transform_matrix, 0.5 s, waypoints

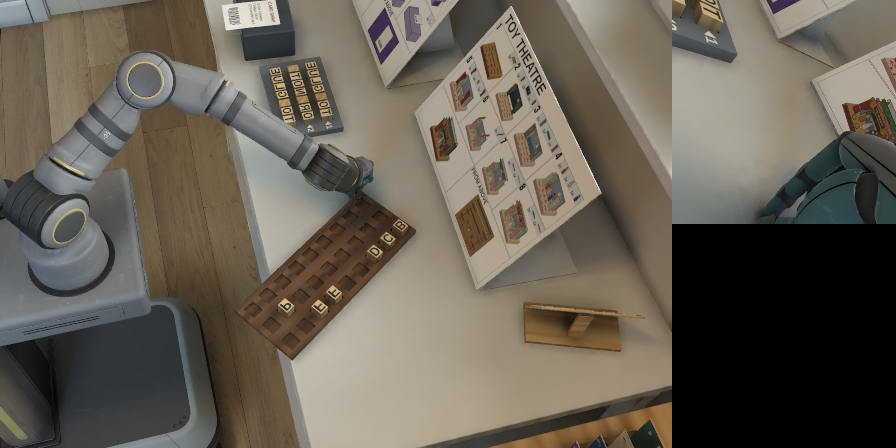R 586 32 16, -1 0 -100, 83 56 -1, 0, tips 13 32 104, 14 47 105, 5 37 62. Base. Camera 290 -796 1255, 16 52 -84, 97 -26 3
matrix: -0.563 0.827 -0.007 0.586 0.827 0.563 -0.002 0.032 0.002 -0.007 -1.000 0.016; gripper: 0.000; thumb: 0.013 0.032 0.104; index: 0.014 0.047 0.105; middle: 0.005 0.037 0.062
base: 0.000 0.000 0.000

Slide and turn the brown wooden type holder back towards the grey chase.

matrix: -0.348 0.937 -0.002 0.631 0.937 0.348 -0.002 -0.026 -0.001 -0.003 -1.000 0.015; thumb: 0.013 0.032 0.105; index: 0.013 0.047 0.105
